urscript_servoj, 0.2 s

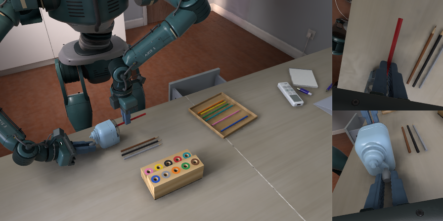R joints 48 46 -85 73 -34 59 -114, 409 -138 27, -16 89 -42, 99 17 -1, 13. L joints 92 9 -122 100 86 -59 12, 372 6 68, 1 1 -100, 98 17 1, 5. Torso joints 409. Base. Camera 1124 -171 762, -70 31 -65, 40 92 0
servoj([0.8348, 0.8114, -1.4846, 1.2757, -0.5882, 1.0346, -1.9866]) # right
rq_move(224) # right
servoj([1.6099, 0.1516, -2.1328, 1.7512, 1.4947, -1.0266, 0.2152]) # left
rq_move(243) # left
set_torso([0.409])
set_base([0.000, 0.000, 0.0000])

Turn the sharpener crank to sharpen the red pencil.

servoj([0.8348, 0.8111, -1.4846, 1.2766, -0.5882, 1.0345, -1.9865]) # right
rq_move(227) # right
servoj([1.6106, 0.1528, -2.1324, 1.7526, 1.4928, -1.0245, 0.2168]) # left
rq_move(255) # left
set_base([0.000, 0.000, -0.0002])
